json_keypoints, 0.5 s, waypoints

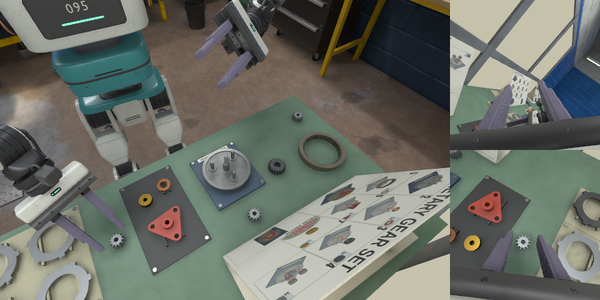R 600 -103 54, 45 27 -85, 52 -85 1, 48. L 510 205 328, 67 -74 9, -53 -39 75, 53. Camera 863 72 591, -55 23 -81, 41 91 -2
{"right": {"points": [546.0, -135.4, 156.1, 582.7, -74.1, 53.9, 617.9, -132.0, 54.2]}, "left": {"points": [429.5, 293.9, 318.0, 490.4, 191.0, 355.9, 529.0, 219.4, 301.0]}}

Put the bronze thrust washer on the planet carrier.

{"right": {"points": [546.1, -135.6, 156.1, 582.8, -74.3, 53.9, 618.0, -132.2, 54.2]}, "left": {"points": [430.4, 273.4, 292.5, 456.0, 152.2, 312.3, 500.6, 174.9, 259.2]}}
